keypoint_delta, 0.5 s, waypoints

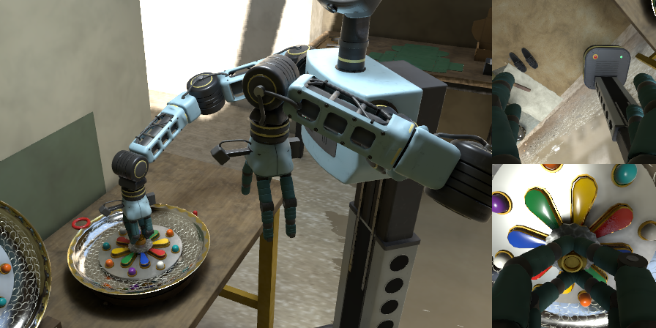R -279 815 1012, 0 100 0, -52 0 86, 0, tips 20 -6 130, 19 6 129, -19 6 129, -19 -4 129. L 39 462 654, 0 100 0, -27 0 96, 112, tips 19 66 131, 19 -66 131, -19 -66 131, -19 66 131. Base. Camera 919, 0 50 87, 100 -1 0

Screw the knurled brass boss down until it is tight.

R500499499522499470478499533t499480502i500521502m500520502r500477502 L500500500500500500500500500 B500500500
